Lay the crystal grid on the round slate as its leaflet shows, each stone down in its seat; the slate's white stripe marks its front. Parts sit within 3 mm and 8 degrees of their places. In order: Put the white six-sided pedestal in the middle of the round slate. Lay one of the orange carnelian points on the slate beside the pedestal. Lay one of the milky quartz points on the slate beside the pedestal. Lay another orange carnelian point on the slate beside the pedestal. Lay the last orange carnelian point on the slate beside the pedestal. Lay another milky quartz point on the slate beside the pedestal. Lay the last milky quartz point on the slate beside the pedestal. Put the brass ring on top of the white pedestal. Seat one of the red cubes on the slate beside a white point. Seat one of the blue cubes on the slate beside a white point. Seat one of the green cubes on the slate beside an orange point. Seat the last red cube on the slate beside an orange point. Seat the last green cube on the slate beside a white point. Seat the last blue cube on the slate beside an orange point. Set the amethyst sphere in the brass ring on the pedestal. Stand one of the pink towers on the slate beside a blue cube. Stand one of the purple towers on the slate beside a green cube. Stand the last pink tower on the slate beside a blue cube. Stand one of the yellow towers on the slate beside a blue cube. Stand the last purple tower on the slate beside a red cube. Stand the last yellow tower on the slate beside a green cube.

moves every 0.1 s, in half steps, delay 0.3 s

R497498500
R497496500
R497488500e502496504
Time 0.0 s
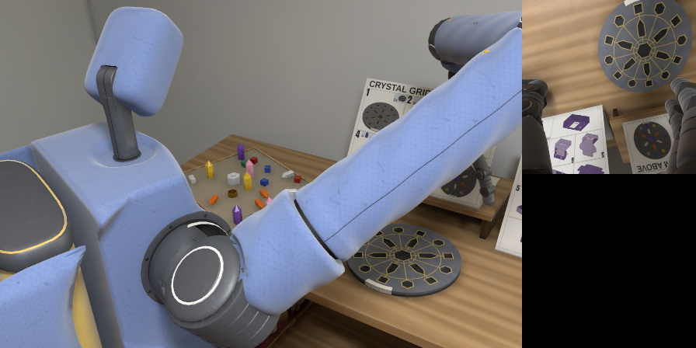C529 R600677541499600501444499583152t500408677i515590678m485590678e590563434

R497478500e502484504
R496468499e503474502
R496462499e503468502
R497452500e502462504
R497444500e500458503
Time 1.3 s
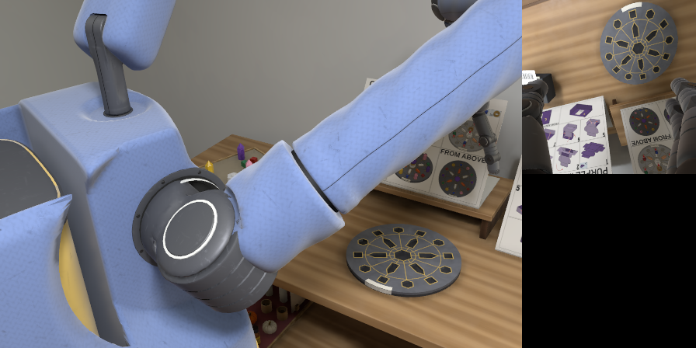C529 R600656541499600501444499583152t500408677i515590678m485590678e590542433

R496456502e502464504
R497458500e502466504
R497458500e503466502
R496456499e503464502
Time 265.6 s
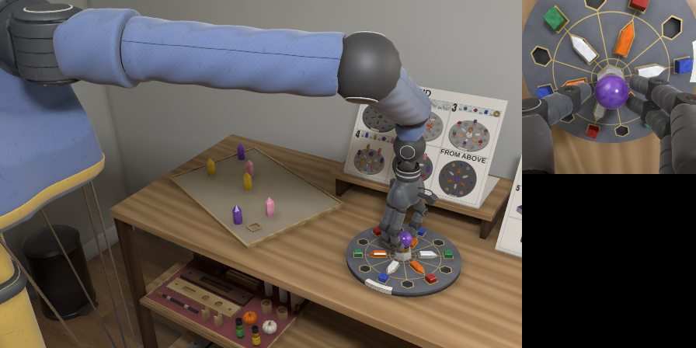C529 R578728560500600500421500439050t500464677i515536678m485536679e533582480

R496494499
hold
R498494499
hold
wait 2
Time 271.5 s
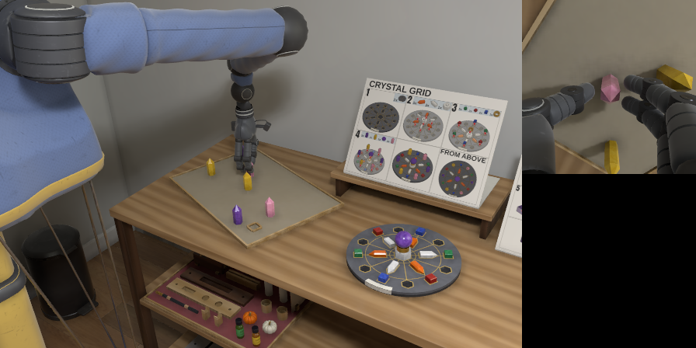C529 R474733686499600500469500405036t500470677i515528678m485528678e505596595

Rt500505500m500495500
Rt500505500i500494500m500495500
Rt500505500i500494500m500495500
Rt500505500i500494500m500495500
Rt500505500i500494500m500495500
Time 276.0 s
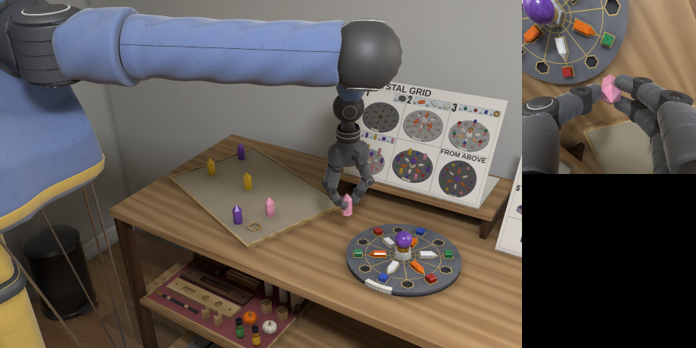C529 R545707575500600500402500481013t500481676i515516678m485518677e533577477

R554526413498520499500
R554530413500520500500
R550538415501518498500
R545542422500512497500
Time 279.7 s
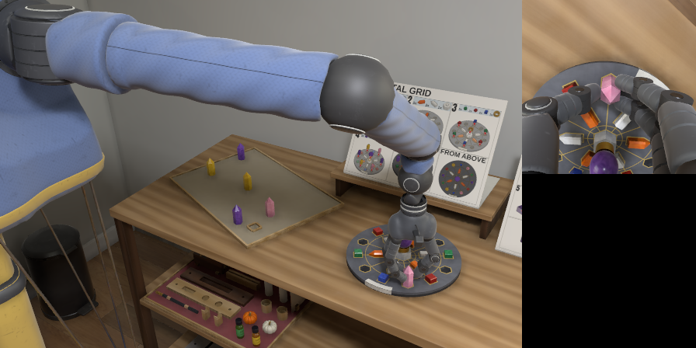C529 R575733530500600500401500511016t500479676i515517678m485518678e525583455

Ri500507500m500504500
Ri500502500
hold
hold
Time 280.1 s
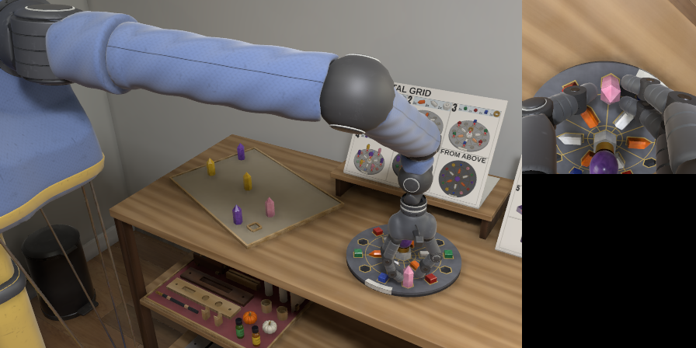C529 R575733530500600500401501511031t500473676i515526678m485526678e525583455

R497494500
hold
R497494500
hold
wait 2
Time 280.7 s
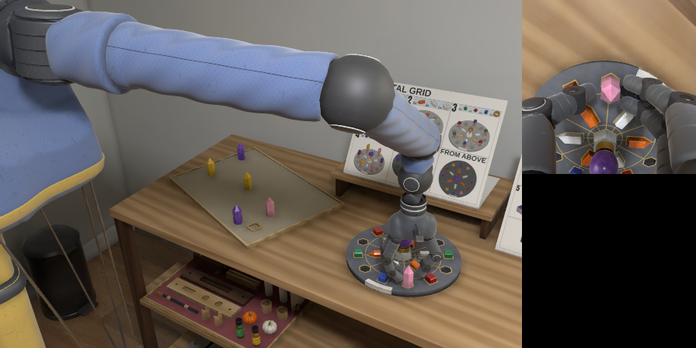C529 R575732530501600500401501511032t500472676i515527678m485526678e525583455

R496486499
R496476499
R497458500
R496446502t500498500i500502500m500502500
R489440514
R478440533t500498500
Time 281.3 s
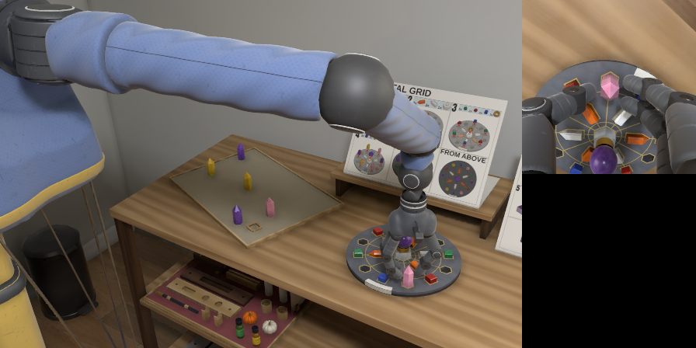C529 R575729530501600500401501511032t500472676i515527678m485526678e525582454

R466440557
R454444573499500502500e515486533
R445450584
R443452590
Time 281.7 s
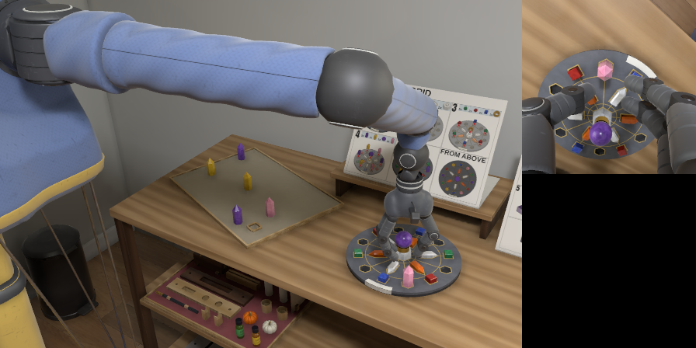C529 R572717534501600500401501511035t500470676i515529678m485528678e524579451

R442458589
R442462592e522494564
R442468592e521494565
R441470593e521498570
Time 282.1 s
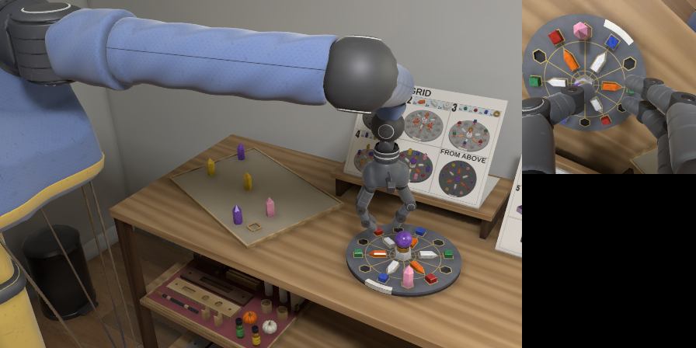C529 R561707552501600500401501511036t500470676i515529678m485528678e527577458

R440478595e520500577
R440482598e520500584
R440488598e517506587
R442490596502502501500e515506588
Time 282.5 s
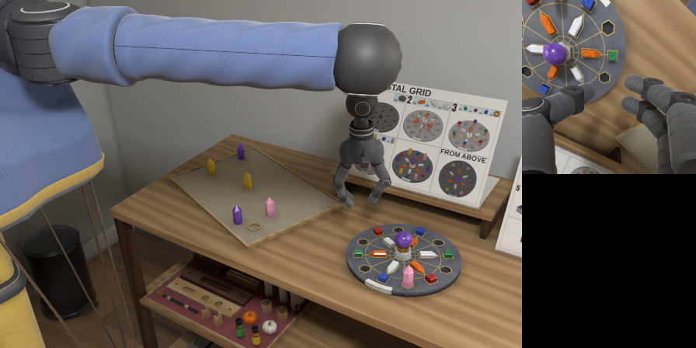C529 R549701572500600500401500511036t500470676i515529678m485528678e532575471

R442494596
R442500596
R440504598500500500500
R442504599
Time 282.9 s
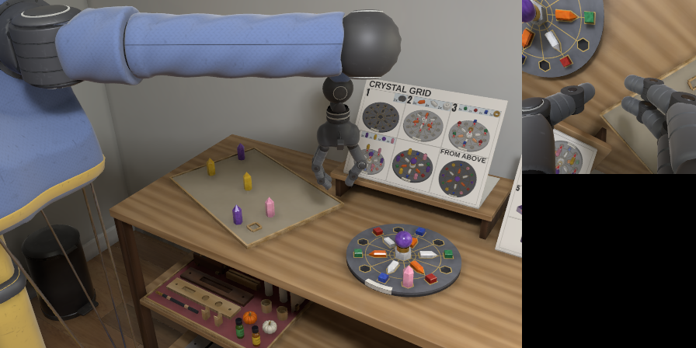C529 R537699593500600500401500512036t500470676i515529678m485528678e535575490

R443502597e497508602
R442500596
R443496597
R440494598e485506601
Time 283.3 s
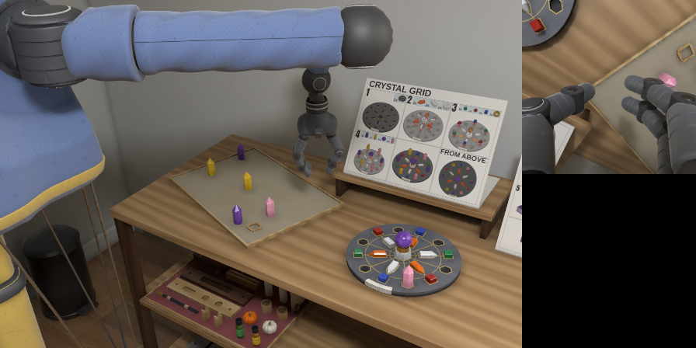C529 R525701614499600500401499512036t500470676i515529678m485528678e537578511

R442490599e480474607
R442488599501502498500e476474607
R443488597e472494601
R440490598e468506601
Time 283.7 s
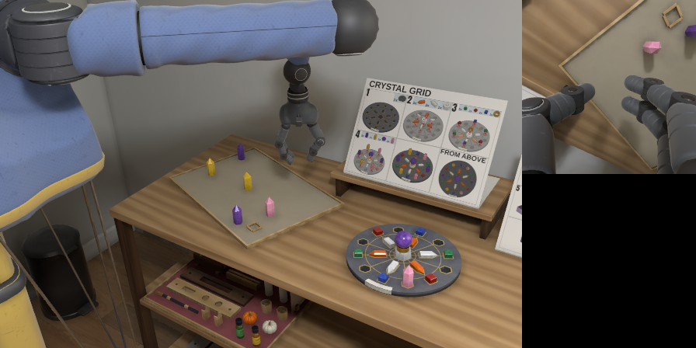C529 R514700635499600500401499512036t500470676i515529678m485528678e534578533

R442490596e464504595
R442494596e459502599
R440498598e452486606
R440504598e446486604
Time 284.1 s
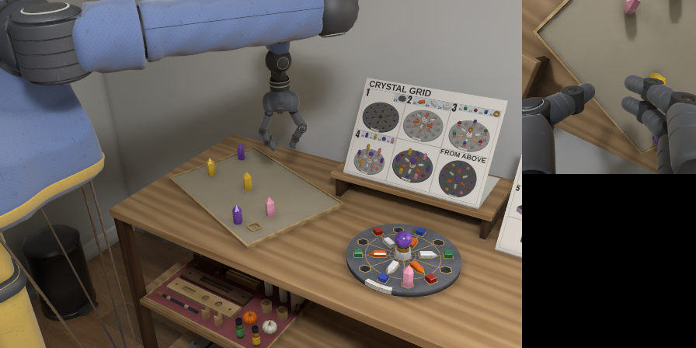C529 R502699656500600500401500513036t500470676i515529678m485528678e529575556

R442506596e445504598
R441516593e441522593
R441524593e436532590
R443526594e430530588
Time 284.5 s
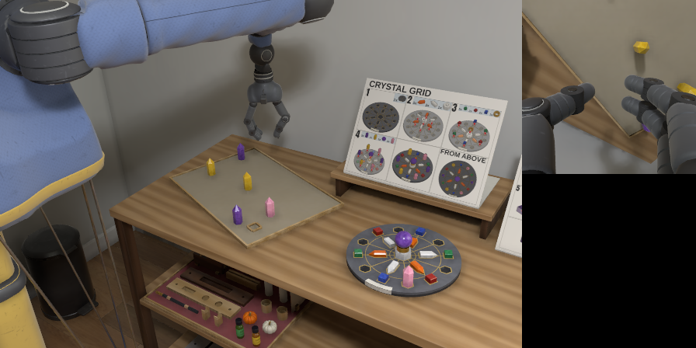C529 R490699677499600499401499513036t500470676i515529678m485528678e518572578

R443534590
R445538588
R447544582
R454544573
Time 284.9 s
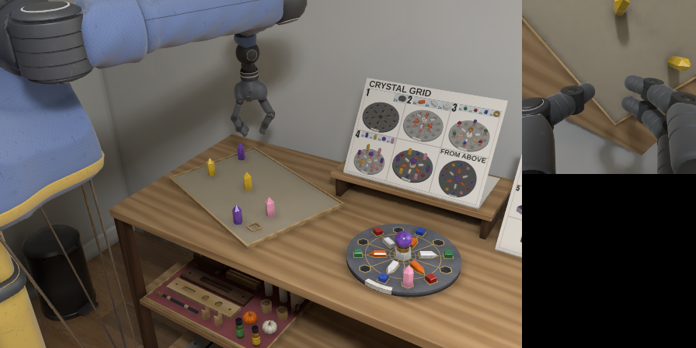C529 R478705697499600499401499513036t500470676i515529678m485528678e505577597

R462544554
R474540538
R485530521
R494520508
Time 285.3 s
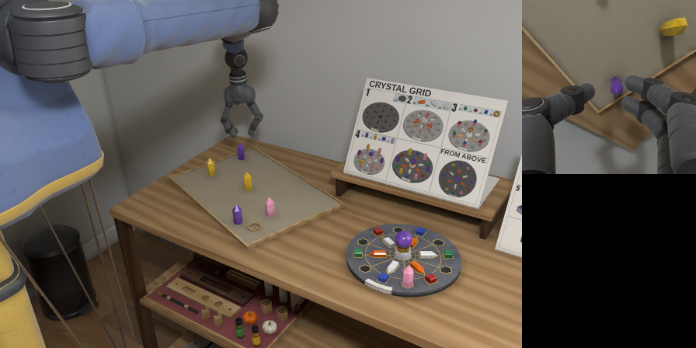C529 R468715714499600499401499513036t500470676i515529678m485528678e488586614

hold
R498502499
hold
hold
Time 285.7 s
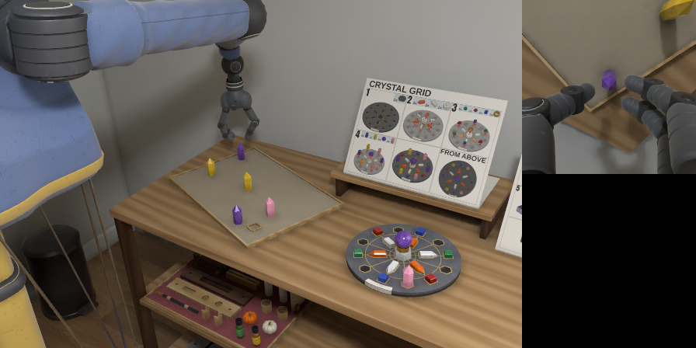C529 R465721718499600500401499513036t500470676i515529678m485528678e481591619

hold
hold
R497498498
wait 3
R497506500
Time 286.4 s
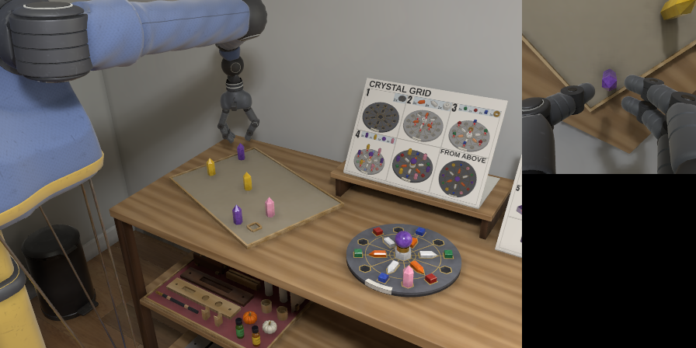C529 R465721718499600500401499513036t500470676i515529678m485528678e481592619

R497516500
R494524501
R496526502501500498500
R497528500
R497528500
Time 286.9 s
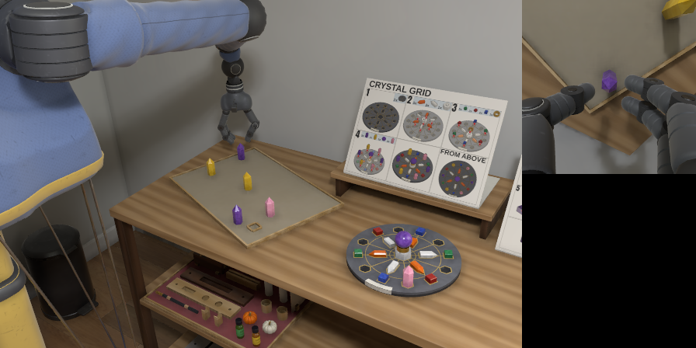C529 R465723718499600500401499513036t500470676i515529678m485528678e480593619

R496526499
R496520499e483514510
hold
R497500500
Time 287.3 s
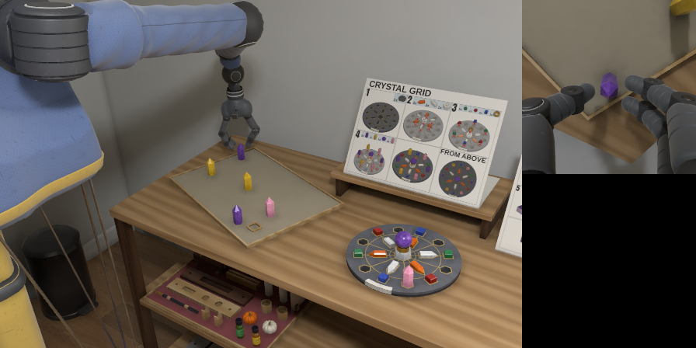C529 R465730718500600500401500513036t500470676i515529678m485528678e478597620

hold
Rt500504500i500496500m500497500
Rt500505500i500495500m500496500
Ri500495500
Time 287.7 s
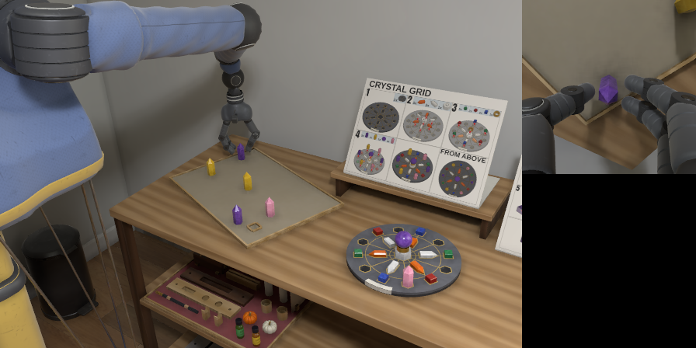C529 R465733718500600500401500513036t500470676i515529678m485528678e477598621

Rt500505500i500495500m500496500
Rt500505500i500495500m500496500
Ri500495500m500496500
Rt500505500i500495500m500496500
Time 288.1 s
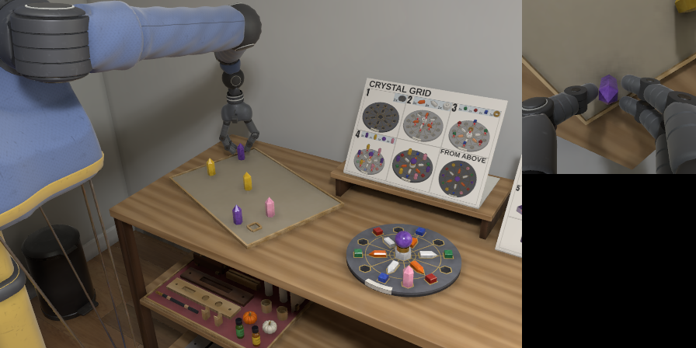C529 R465733718500600500401500513027t500475676i515524678m485525678e477598621

Rt500505500i500495500m500496500
Rt500499500i500495500m500501500
Rt500501500i500499500m500499500
Rt500505498i500498499m500497499
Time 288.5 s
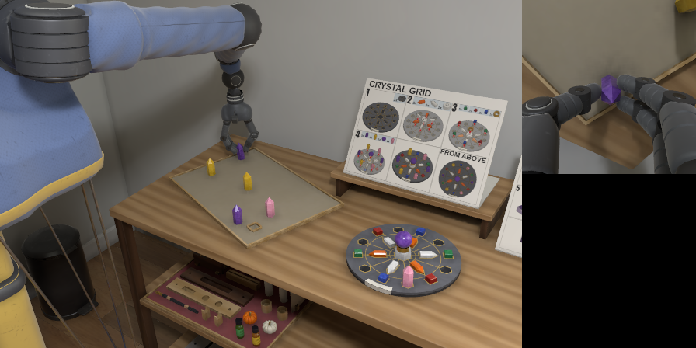C529 R465733718500600500401500513017t500480677i515519678m485521678e477598621

Rt500509497i500496498m500495499
Rm500495498
Ri500495498m500494498
hold
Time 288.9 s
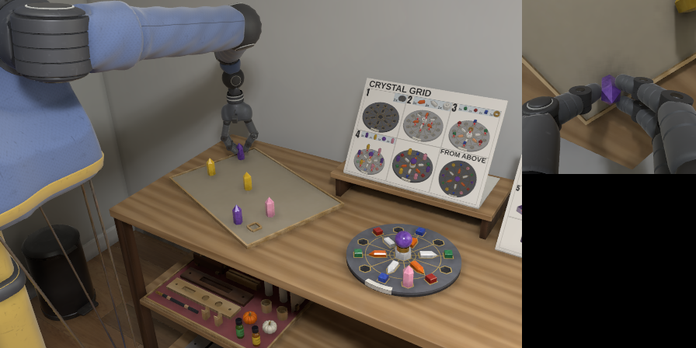C529 R465733718500600500401500513016t500480677i515517678m485521678e477598621

hold
R498488499
R501478496
R508462486
R517452470
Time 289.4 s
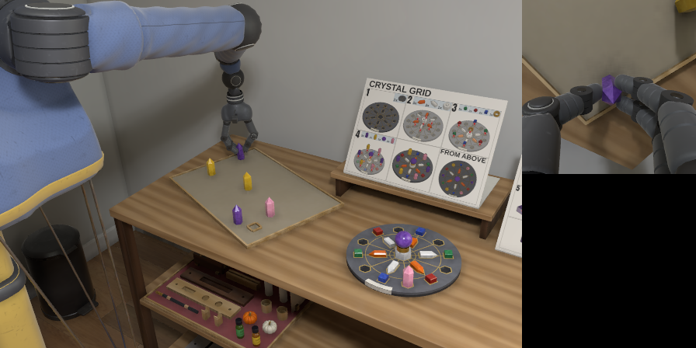C529 R465733718500600500401500513014t500481676i515516678m485520678e477598621

R535446449t500507498i500495498m500493498
R547446433498502499500t500508497i500494498m500492498
R556448424497506500500t500509497i500493498
R559450420499508502500e573464435
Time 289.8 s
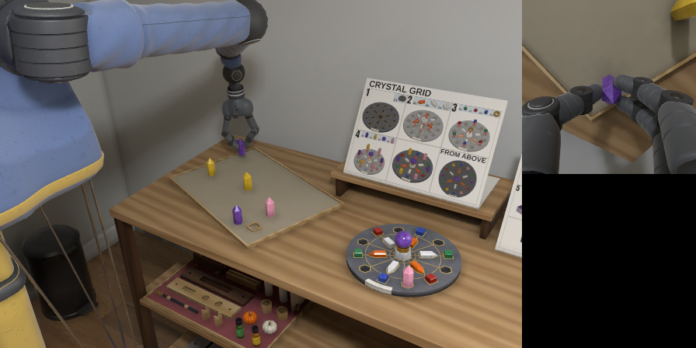C529 R467726716500600501401500513014t500481676i515516678m485520678e483593617

R562454416499510502500i500494498m500492497
R560458415497510500500
R561464414497510500500
R564466413499512502500
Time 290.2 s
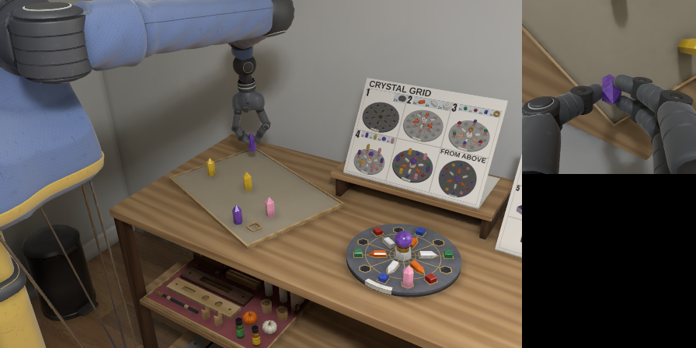C529 R477717703501600501401500515014t500482676i515516678m485520678e500585603

R566468414499512502500e555482419
R566472414497514500500e547482423
R564478413497514500500e543484418
R567480413497516500500e540488415
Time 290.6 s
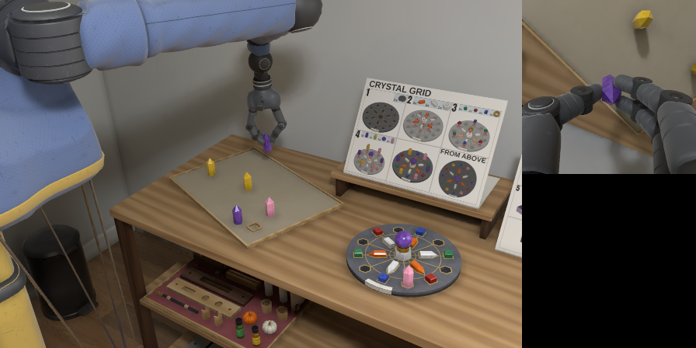C529 R492708682500600501403500524014t500482676i515515678m485520678e514579584

R567484413499516502500e539492414
R567490413500518500500e536494415
R567496413498520499500
R569492414498520499500
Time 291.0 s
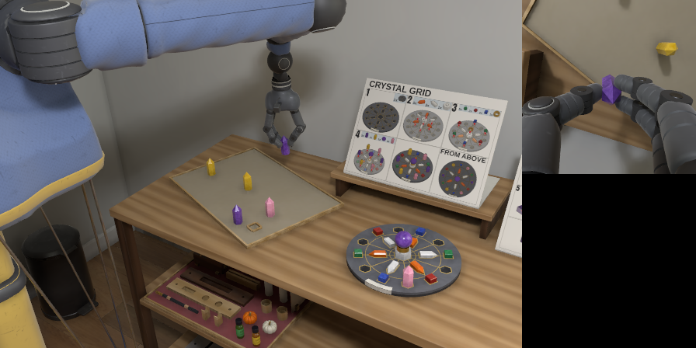C529 R507703664500600500406500534014t500482676i515515678m485520678e525575566

R564498413499520502500
R567500413499522502500
R569498414498522499500e515498419
R567498413498522499500e513496422
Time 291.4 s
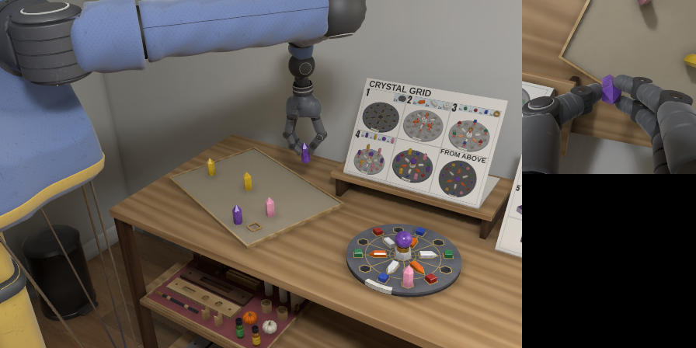C529 R522702645500600500412500547014t500482676i515515678m485520678e532574546

R566494414498522499500e510496423
R565496412498522499500
R567490413500520500500
R567490413500520500500
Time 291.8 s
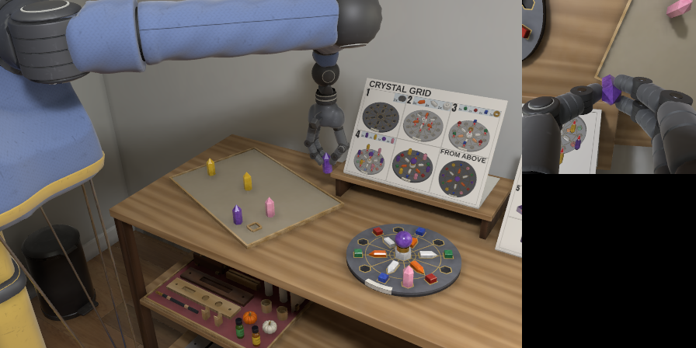C529 R537702627500600500420500560013t500482676i515515678m485520678e535573527

R564492413498520499500e499500430
R564492413498520499500e498496432
R564494413500520500500e499500434
R564500410500518500500e496508435
